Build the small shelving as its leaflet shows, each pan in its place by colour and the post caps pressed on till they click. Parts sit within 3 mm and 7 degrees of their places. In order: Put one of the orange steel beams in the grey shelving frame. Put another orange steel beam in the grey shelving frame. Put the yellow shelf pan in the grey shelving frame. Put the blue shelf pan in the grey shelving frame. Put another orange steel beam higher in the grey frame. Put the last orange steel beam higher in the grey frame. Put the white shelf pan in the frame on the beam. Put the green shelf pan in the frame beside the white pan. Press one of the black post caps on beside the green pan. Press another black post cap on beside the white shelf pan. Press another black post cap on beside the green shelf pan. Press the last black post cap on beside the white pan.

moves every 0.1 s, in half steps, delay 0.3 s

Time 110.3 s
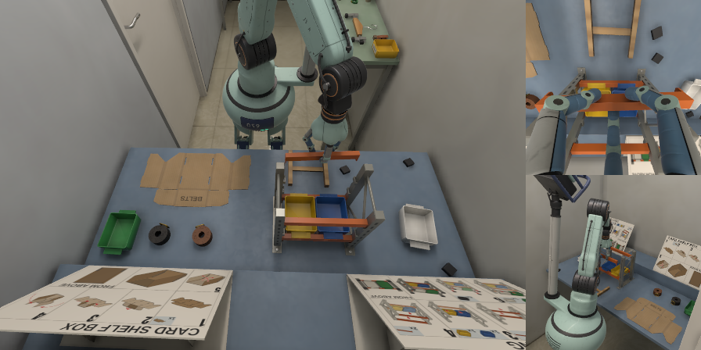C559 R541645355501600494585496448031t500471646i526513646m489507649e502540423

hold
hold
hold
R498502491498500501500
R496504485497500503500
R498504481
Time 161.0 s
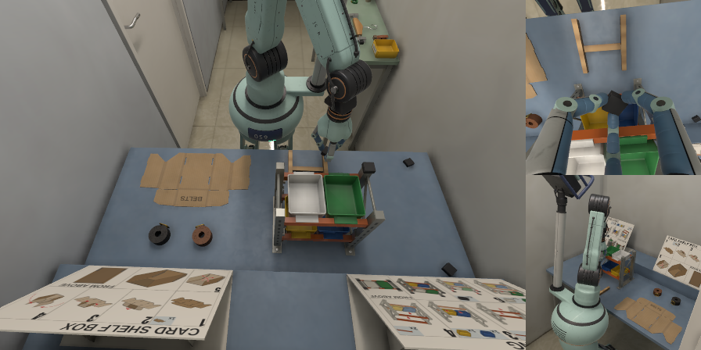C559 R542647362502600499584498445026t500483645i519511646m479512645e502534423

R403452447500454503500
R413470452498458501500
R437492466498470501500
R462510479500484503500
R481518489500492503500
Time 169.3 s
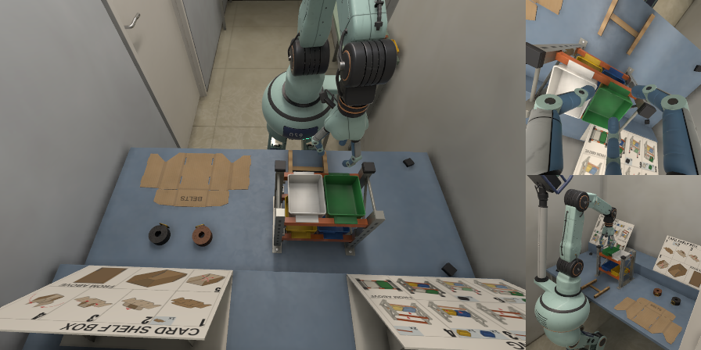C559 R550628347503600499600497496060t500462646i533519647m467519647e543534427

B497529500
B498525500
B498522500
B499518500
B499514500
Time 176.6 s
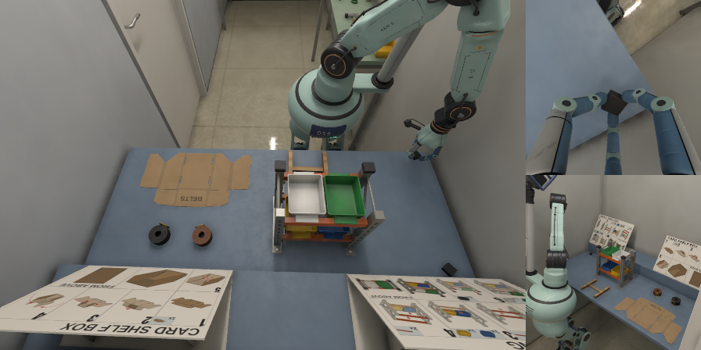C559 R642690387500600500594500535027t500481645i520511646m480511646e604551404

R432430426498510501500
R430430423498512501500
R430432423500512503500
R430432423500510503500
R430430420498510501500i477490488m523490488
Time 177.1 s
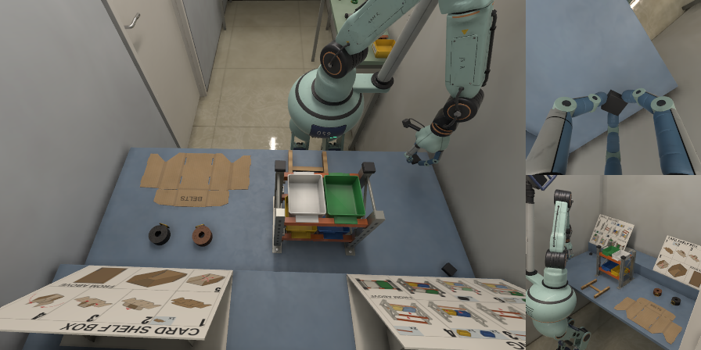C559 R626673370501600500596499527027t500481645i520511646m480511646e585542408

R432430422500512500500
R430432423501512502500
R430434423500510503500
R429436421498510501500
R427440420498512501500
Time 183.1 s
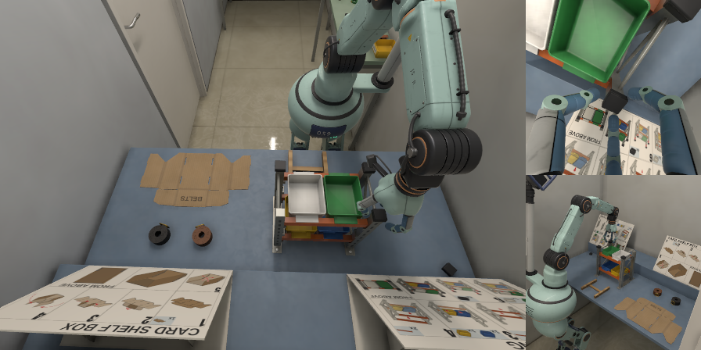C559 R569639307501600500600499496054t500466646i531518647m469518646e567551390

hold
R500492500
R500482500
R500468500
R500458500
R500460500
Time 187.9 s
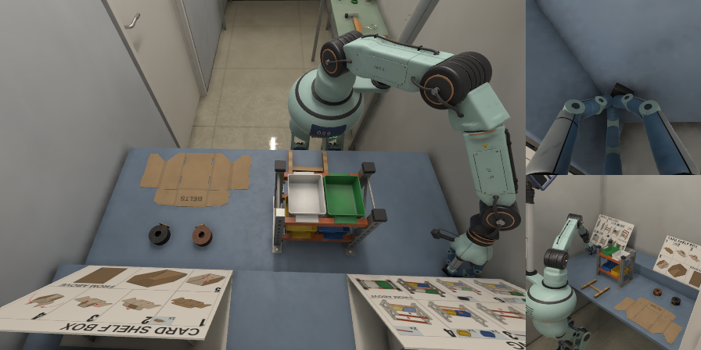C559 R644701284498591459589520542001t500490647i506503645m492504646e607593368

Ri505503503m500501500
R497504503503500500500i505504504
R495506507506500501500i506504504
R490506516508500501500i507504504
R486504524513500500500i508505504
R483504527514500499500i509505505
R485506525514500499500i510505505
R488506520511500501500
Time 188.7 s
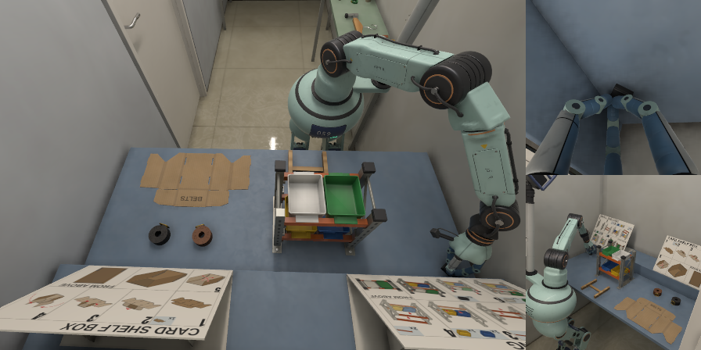C559 R643702287498593463588519543002t500490647i505504645m490505647e606592368

R494506512508500501500i511505505
R498502507i512505505m502500500
R497494503
R498482501i512506505m501500500
R500472503
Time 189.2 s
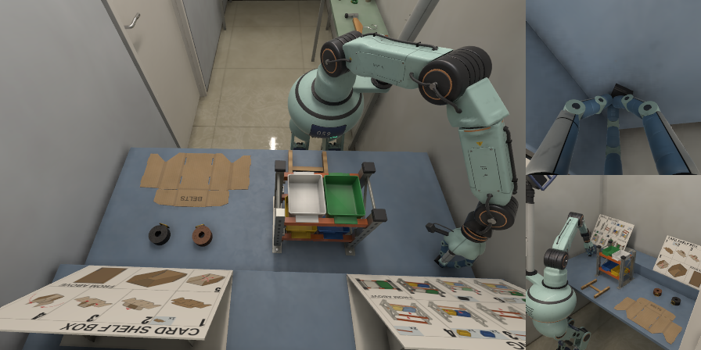C559 R640701292499596472589514544003t500490647i506504645m490505647e605590368

R501472502i501500500
R500478500i494496497
R500488500i492496497
hold
hold
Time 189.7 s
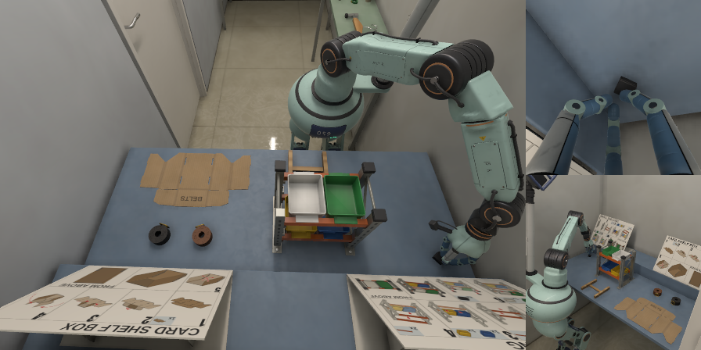C559 R640696292499596473589514544010t500490647i516509650m492505647e604586370

Ri498499499
hold
hold
R500504503516492500500t500489500i510506500m490505500
R499508506531484500500t500481500i520512500m479511500
R499510506537480501500t500477500i523513500m477513500
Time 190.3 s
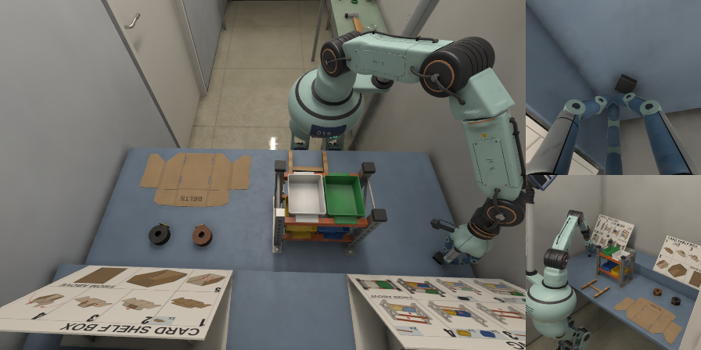C559 R640695292499596473589514544004t500490647i509505647m492505647e604586370

R501508507532480502500t500482500m483510500
R501506507521488501500
hold
hold
hold
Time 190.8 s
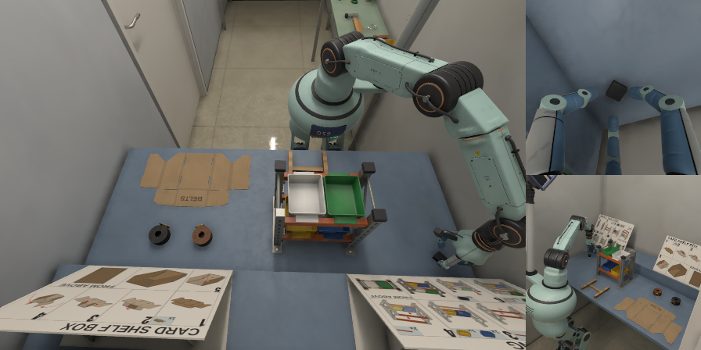C559 R640697295500600500580501559058t500463647i532518647m468518647e604598364

hold
R498508501t500506500i496498500m505497500
R498518504
R498528504t500506500i496498500m505497500
R498532501t500506500i496498500m505497500
R500526500t500506500i496498500m505497500
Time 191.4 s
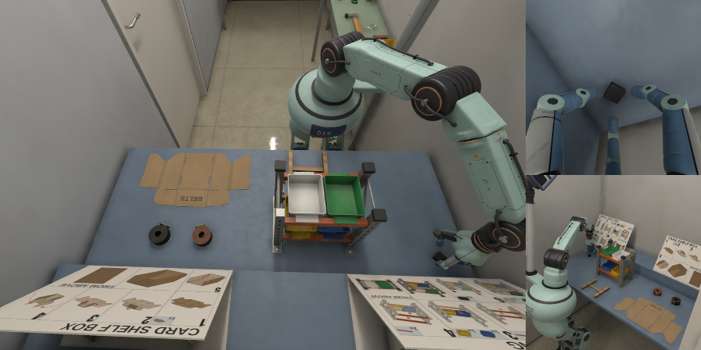C559 R640699295500600500581500559053t500467647i531518647m470517647e604599364

R500520500t500506500i496497500m505497500
Rt500506500i496497500m505497500
Rt500506500i496497500m505497500
Rt500506500i496498500m505497500
Rt500506500i496498500m505497500
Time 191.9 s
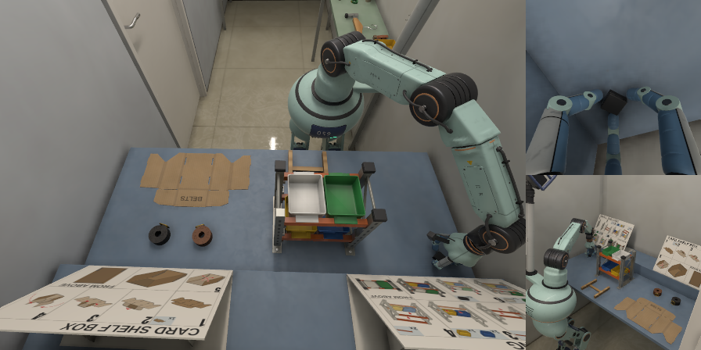C559 R640705295500600500581500559037t500475647i525514647m477513647e604602363

Rt500504498i496498498m505497498
R500502500t500509495i487493494m513493493
Rt500515492i480488489m520488488
Rt500516491i478487488m522488487
Rt500515492i478488489m521489488
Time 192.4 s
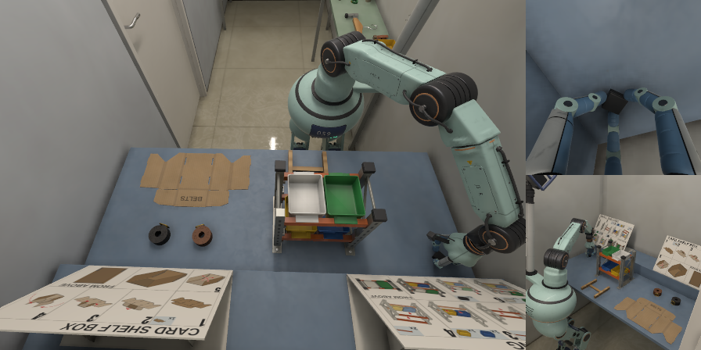C559 R640705295500600500581500559029t500481646i522513646m481511647e604602363

Rt500515493
hold
hold
hold
hold
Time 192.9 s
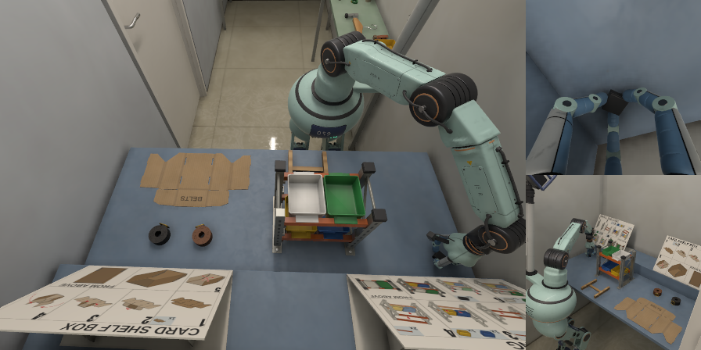C559 R640705295500600500581500559027t500482645i522512646m481511646e604603363

hold
R500494500
R500484500
R500470500
R500458500
R500456500
R500460500t500514493i478490489
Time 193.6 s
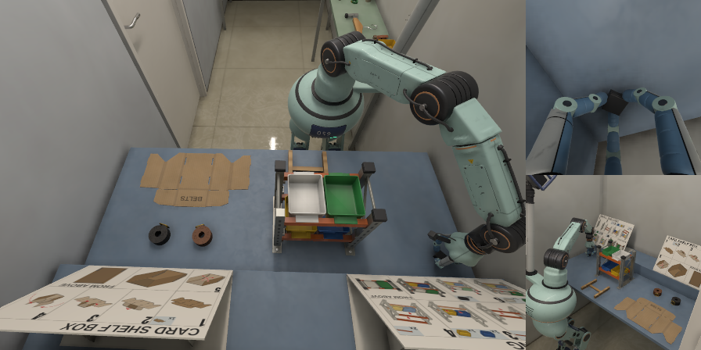C559 R640701295500600500581500559027t500482645i522512646m481511646e604600364

R500474500
R502484499
R500494500
R500498500m522490488
hold
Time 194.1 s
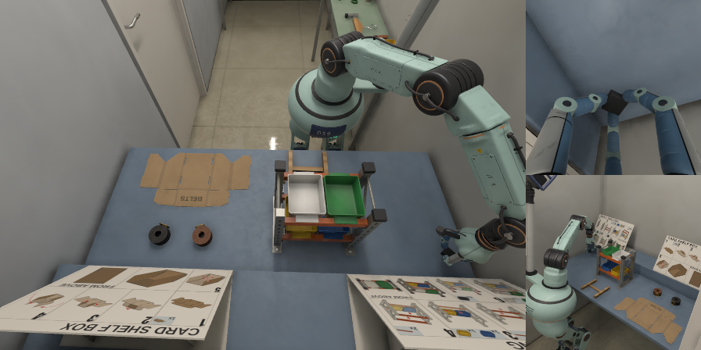C559 R640692295500600500581500559027t500482645i521512646m481510646e603595365

hold
R491482502500502500500
R478458502500504500500
R457434504500506500500
R438416506500510500500
R427408508500512500500
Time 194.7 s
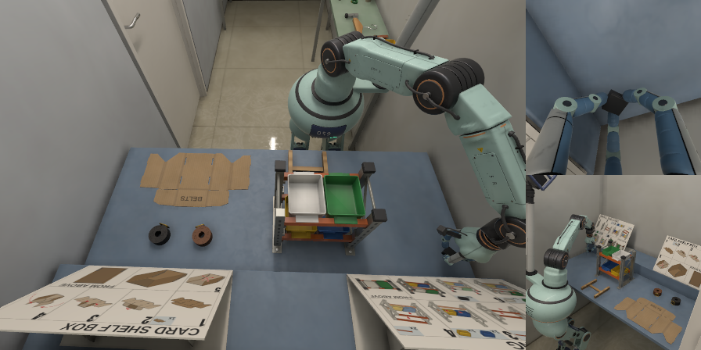C559 R639689295500600500581500558027t500482645i521512646m481511646e601591366

R417406508501512502500
R415408509503512500500
R414410508503514500500m522491489
R411408508501514502500
R412410509501514502500
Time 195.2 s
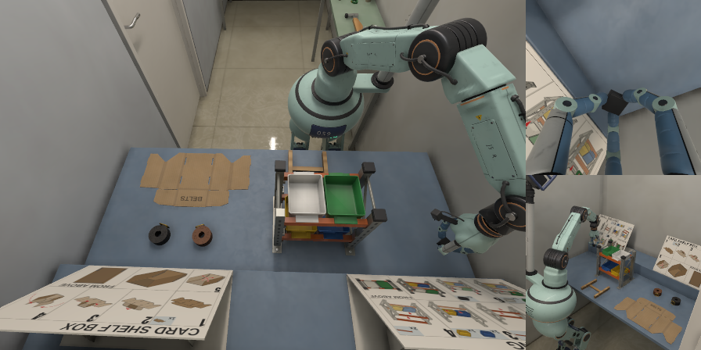C559 R620666297500600500586500550027t500482645i521512646m481511646e589571373

R411412510501514502500
R408418510501514502500
R398426510500516500500
R391442511502516499500
R381460511503518500500
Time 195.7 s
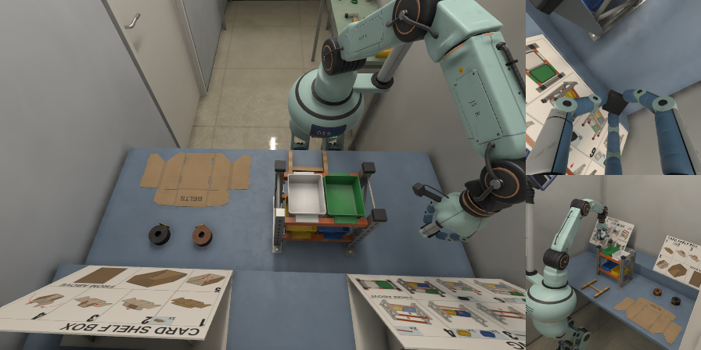C559 R595642300500600500592500538027t500482645i522512646m481511646e576557383

R378480511501518502500t500513494i477490489m523491488
R376492512501518502500
R375498514501520502500
R376500512501520502500
R375500514498518501500
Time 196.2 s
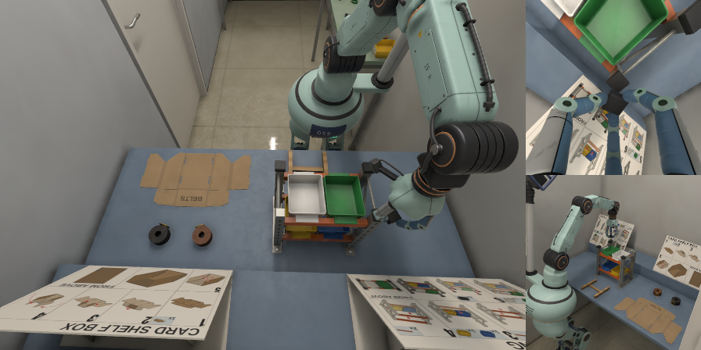C559 R564630303501600500597499523027t500482645i522512646m482511646e564552388

R372500513498520501500
R378498514501520502500
R382500513501518502500
R396502512501514502500
R427510508500510500500
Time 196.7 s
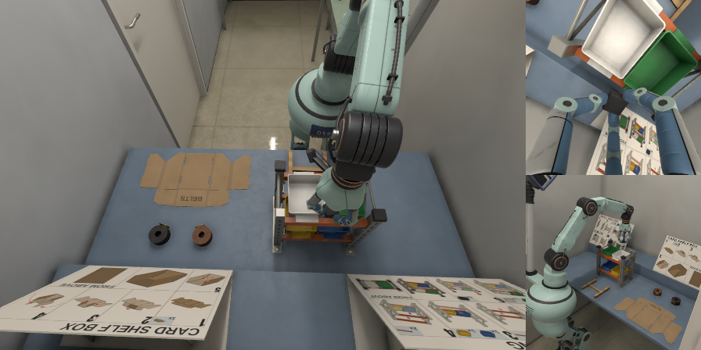C559 R529630307501600500600499504027t500483645i522512646m482511646e552553389

R460518504498506501500
R481520502500504503500
R490516503
R494510502
hold
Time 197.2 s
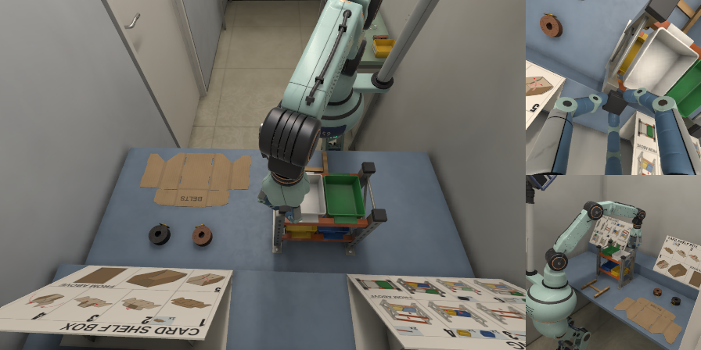C559 R509632309501600500600499494027t500483645i522512646m482511646e544557387

hold
hold
Ri476490488
hold
hold
R500504497
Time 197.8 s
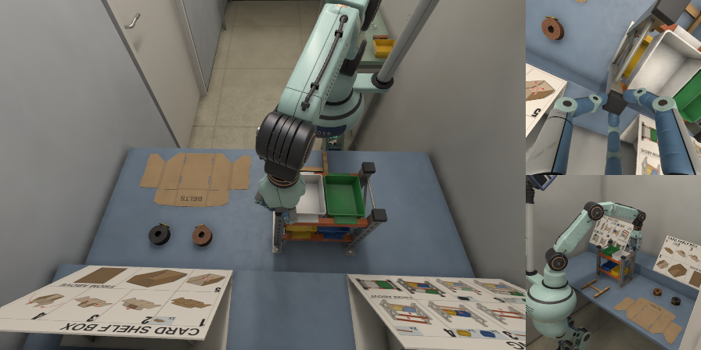C559 R508634310501600500600499493027t500483645i522512646m482511646e544557387

R499510496499500498500
R500512497
R500512500
R500512500
R500512500
R500512500t500512495
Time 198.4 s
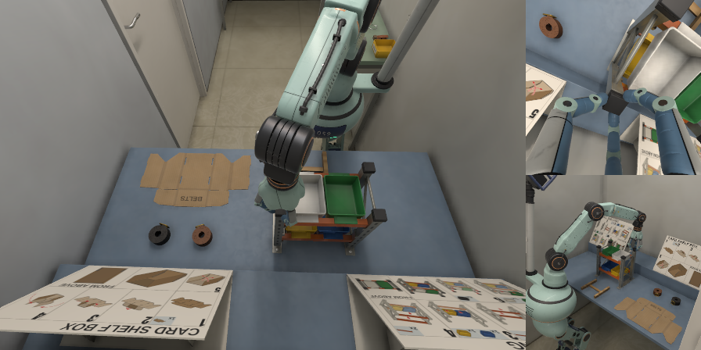C559 R508636309501600500600499493027t500483645i522512646m482511646e544558386

R500510500
R500508500
R500508500
hold
hold
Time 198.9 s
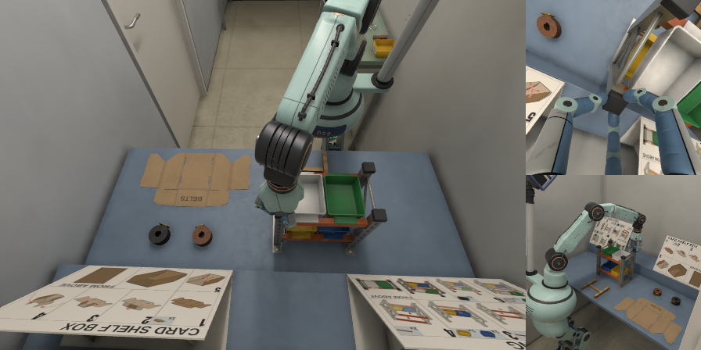C559 R508639309501600500600499493027t500482646i522512646m482511646e543558386

hold
R500504500i475490487m523491487
R500510500
R500512500
R500514500i476491488
R500516500
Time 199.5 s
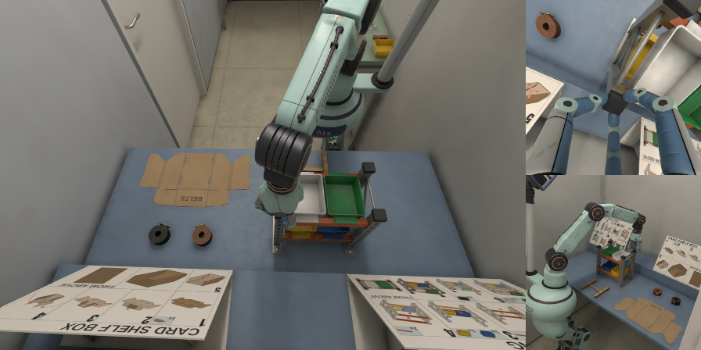C559 R508640309501600499600499493026t500482646i521512646m482511646e543558386

R502516499
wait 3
R502508499
R502502499
R502498499
R502496499
R502496499
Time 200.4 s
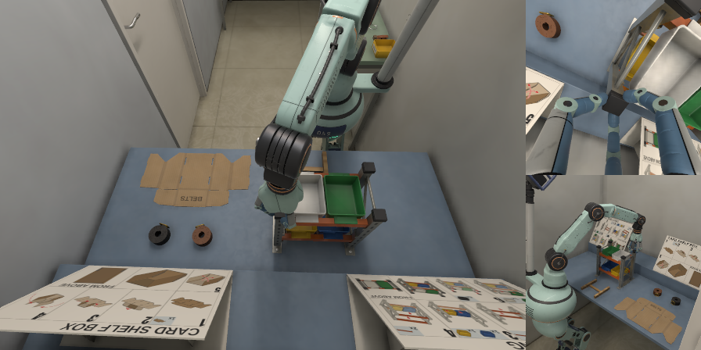C559 R508640309501600500600499493026t500482646i521512645m482511645e543558385

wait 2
R502494499t500506497i487496495m512496495
Rt500501500i499500500m501500500
Rt500498500i502501500m498501500
Rt500496500i503502500m497502500
Rt500487500i508505500m491505500
Rt500483500i512508500m488507500
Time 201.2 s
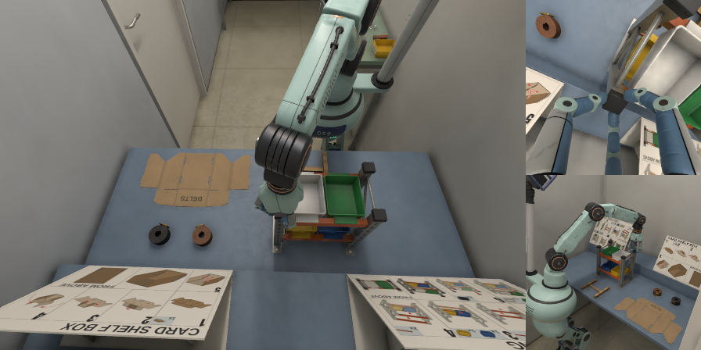C559 R508640309501600500600499493031t500480647i524513646m480512646e543558386

Rt500488500i508505500m491505500
Ri501501500
hold
hold
R500492500t500487500i510506500m489506500
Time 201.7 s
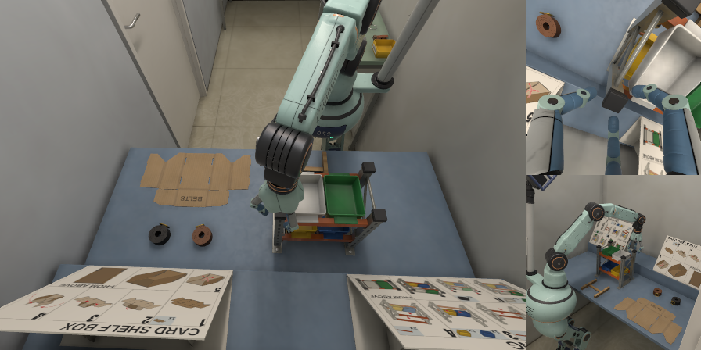C559 R508639309501600500600499493058t500464646i533519646m469518646e543558386

R500482500t500475500i521512500m479512500
R498468501t500466500i530517500m470517500
R499456506t500469501i526515501m474515501
R501450527t500479500i519511500m482510500
R503452554i511506499m489506499
R504454584t500496499i505503499
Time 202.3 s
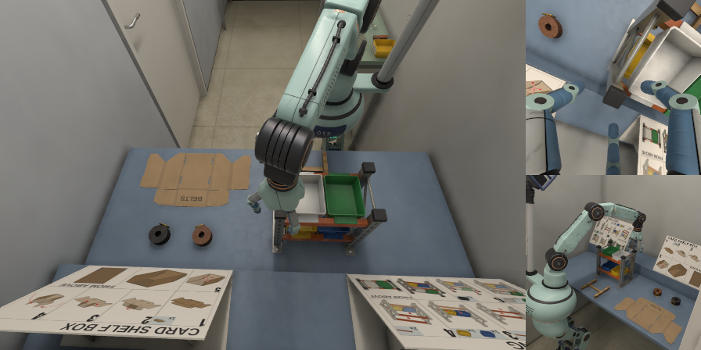C559 R508634309501600500600499493114t500434647i556532648m444532647e544557387

R506456606501500502500
R506458616
R505460614
R504462607
R504464600503500500500
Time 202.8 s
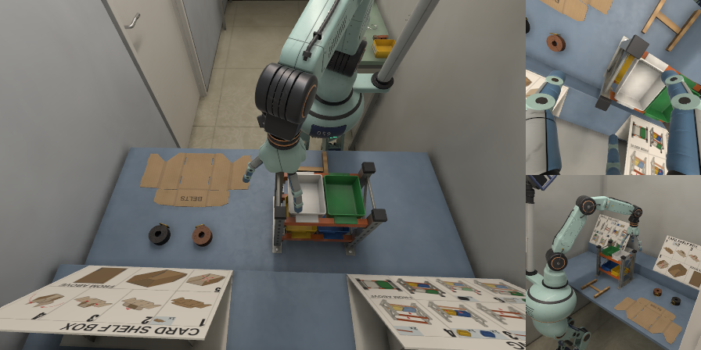C559 R509621330501600499600499493142t500418647i571541647m429541646e552542407

R503474574
R501484546
R499492521
R501498507
R501500502501500502500
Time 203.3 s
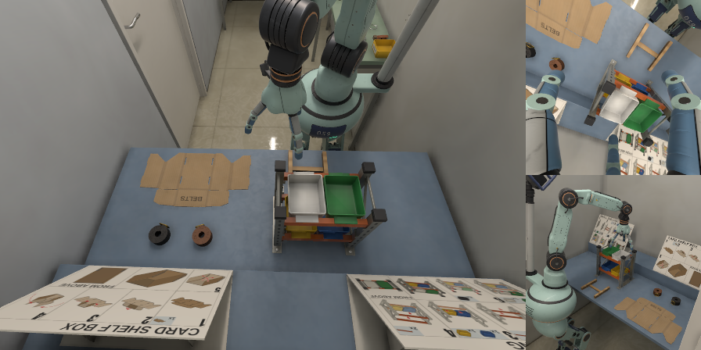C559 R510613355500600499600500493142t500418647i571541647m429541646e561535424

hold
hold
hold
hold
hold
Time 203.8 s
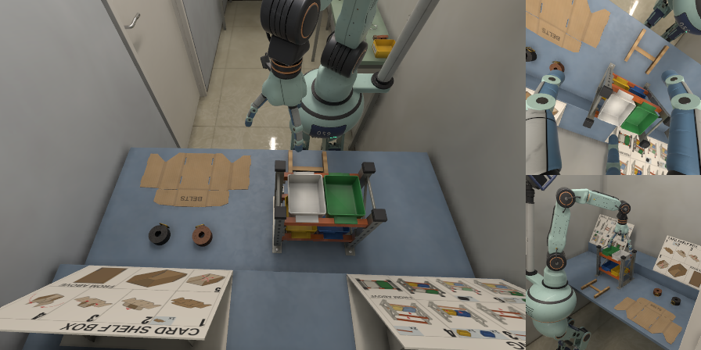C559 R510612357499600500600501493142t500418647i571541647m429541646e561535425

hold
hold
hold
hold
hold
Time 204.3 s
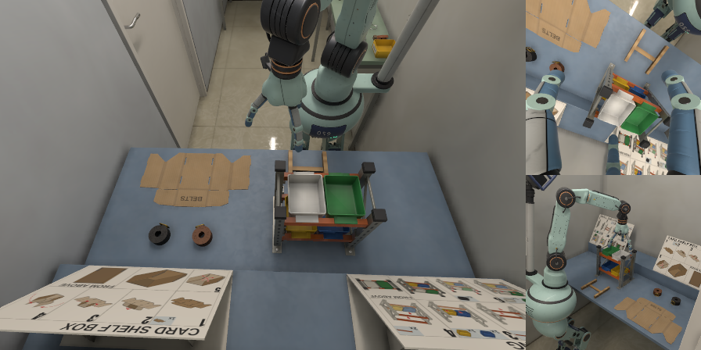C559 R510612357500600500600500493142t500418647i571541647m429541646e561535425

hold
hold
hold
hold
hold
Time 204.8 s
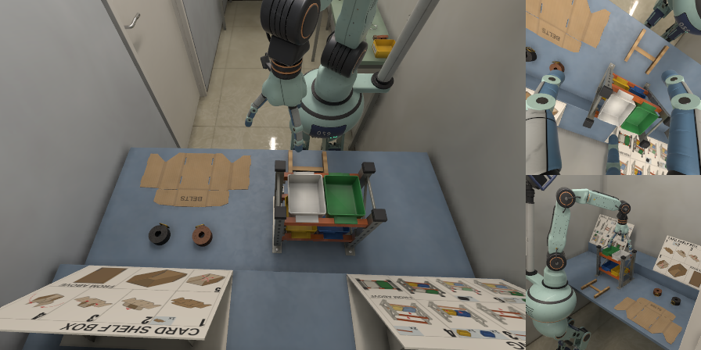C559 R510612357500600500600500493142t500418647i571541647m429541646e561535425

done
